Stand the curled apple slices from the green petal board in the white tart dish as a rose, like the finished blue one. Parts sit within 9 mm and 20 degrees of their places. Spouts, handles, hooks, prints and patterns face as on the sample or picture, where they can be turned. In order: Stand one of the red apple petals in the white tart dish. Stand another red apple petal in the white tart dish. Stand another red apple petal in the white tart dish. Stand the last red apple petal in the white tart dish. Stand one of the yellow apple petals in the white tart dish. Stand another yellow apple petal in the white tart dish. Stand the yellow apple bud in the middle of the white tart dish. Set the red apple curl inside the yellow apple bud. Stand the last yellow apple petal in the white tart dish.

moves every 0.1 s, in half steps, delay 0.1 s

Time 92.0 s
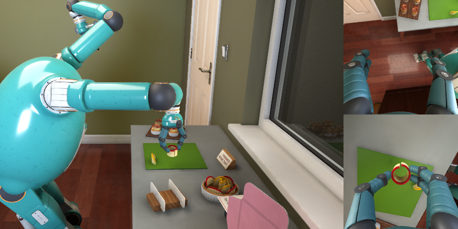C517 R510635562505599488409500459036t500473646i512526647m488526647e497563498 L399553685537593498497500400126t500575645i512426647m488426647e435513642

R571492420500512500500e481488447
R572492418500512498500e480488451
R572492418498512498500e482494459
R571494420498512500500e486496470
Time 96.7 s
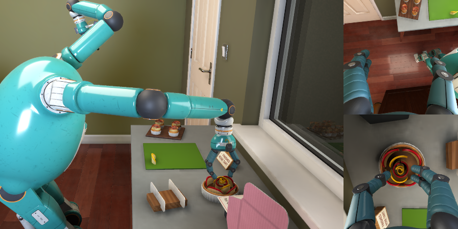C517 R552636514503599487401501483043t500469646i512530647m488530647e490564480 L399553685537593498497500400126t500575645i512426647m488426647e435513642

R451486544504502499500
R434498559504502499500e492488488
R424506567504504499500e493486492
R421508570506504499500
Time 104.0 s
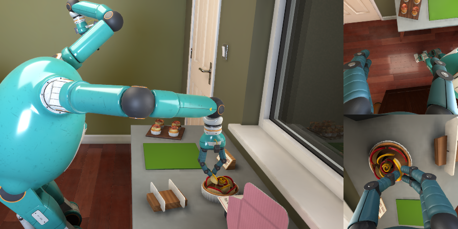C517 R543634512505600501401505486001t500490645i512508647m488508647e482560467 L399553685537593498497500400126t500575645i512426647m488426647e435513642

R500528500
R500526500
R500524500
R500520500
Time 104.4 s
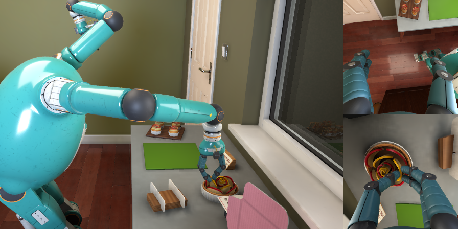C517 R543640512505600501401505486001t500490645i512508647m488508647e482562467 L399553685537593498497500400126t500575645i512426647m488426647e435513642

R500514500
R500510500
hold
hold
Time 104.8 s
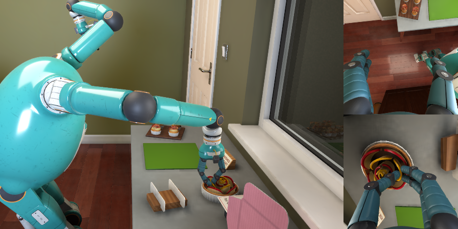C517 R543643512505600501401505486001t500490645i512508647m488508647e483563468 L399553685537593498497500400126t500575645i512426647m488426647e435513642

hold
R500500500t500501500
R500502500t500501500i500499500m500499500
Rt500498500i500502500m500502500
R500498500t500497500i500503500m500503500
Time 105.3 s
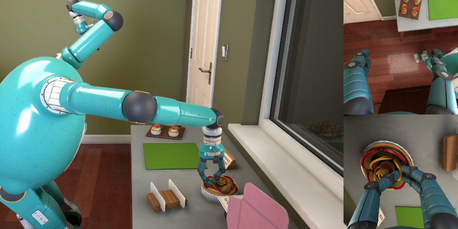C517 R543643512505600501401505486001t500490646i512508647m488508647e483564468 L399553685537593498497500400126t500575645i512426647m488426647e435513642

R500492500
R500484500t500499500i500503500
R500476500
R500472500i500501500
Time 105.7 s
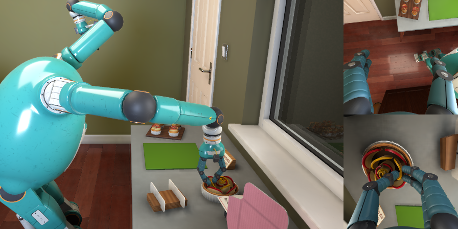C517 R543641512505600501401505486006t500488646i512511647m488511647e482563467 L399553685537593498497500400126t500575645i512426647m488426647e435513642

R500480500
hold
hold
hold
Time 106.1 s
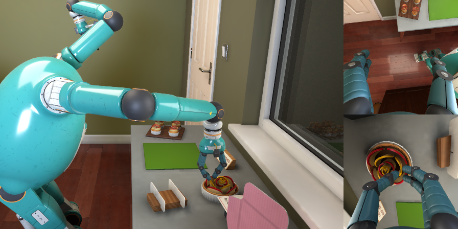C517 R543637512505600501401505486007t500488646i512512647m488511647e482562467 L399553685537593498497500400126t500575645i512426647m488426647e435513642

R500492500t500492500i500508500m500508500
R500480500t500483500i500516500m500516500
R496460501501500496500t500476500i500522500m500522500
R490442500500500492500t500477500i500523500m500523500
R480430500497500485500
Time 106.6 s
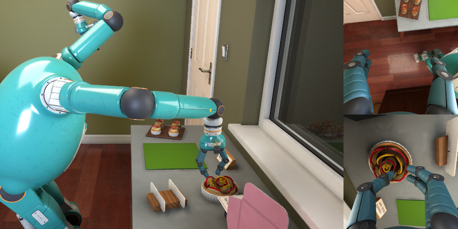C517 R543632512506600501401506486033t500474646i512524647m488524647e481560466 L399553685537593498497500400126t500575645i512426647m488426647e435513642

R471424502498500479500e458458466
R465426500499500475500
R467432501497500475500
R475452501498500481500
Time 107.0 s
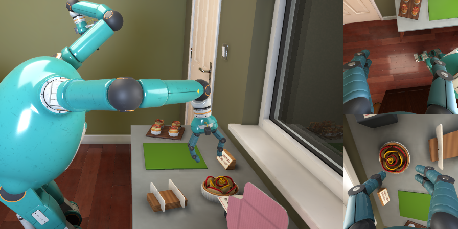C517 R537616512521598500403521486063t500459646i512539647m488539647e472552459 L399553685537593499497500400126t500575645i512426647m488426647e435513642

R488470499500500490500
R496486499499500496500
hold
R500500502
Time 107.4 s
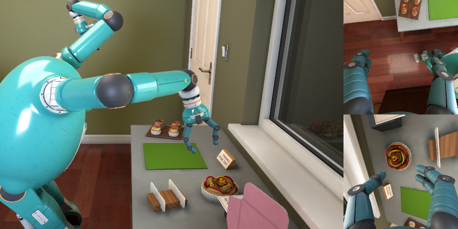C517 R534609512531595499406531486064t500459646i512540647m488540647e467550455 L399553685537593498497500400126t500575645i512426647m488426647e435513642

hold
hold
hold
hold
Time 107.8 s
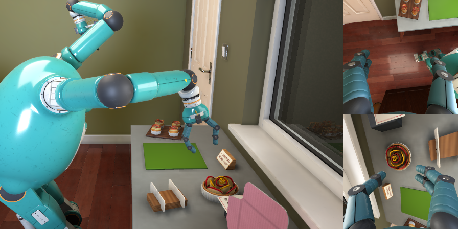C517 R534608512531595499406531485064t500459646i512540647m488540647e468550456 L399553685537593498497500400126t500575645i512426647m488426647e435513642

hold
hold
hold
hold
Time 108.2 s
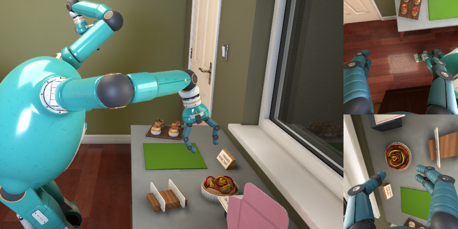C517 R534608512531595499406530485064t500459646i512540647m488540647e468550456 L399553685537593498497500400126t500575645i512426647m488426647e435513642

hold
hold
hold
hold
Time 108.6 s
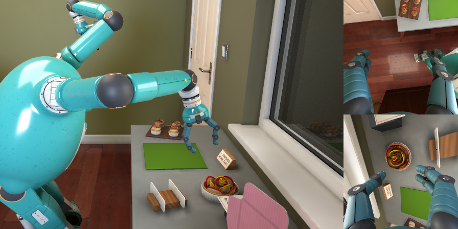C517 R534608512531595499406530485064t500459646i512540647m488540647e468550456 L399553685537593498497500400126t500575645i512426647m488426647e435513642

done
